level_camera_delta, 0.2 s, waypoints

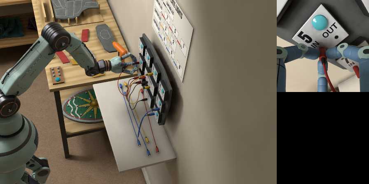R 65 1371 1456, 95 11 29, -3 96 -27, 13, tips 0 -15 131, 13 7 131, -11 6 132. Base. Camera 2425, 4 74 67, 100 -5 0

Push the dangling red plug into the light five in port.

R488500496500500500513t500494500i505503500m492505500 B500500500
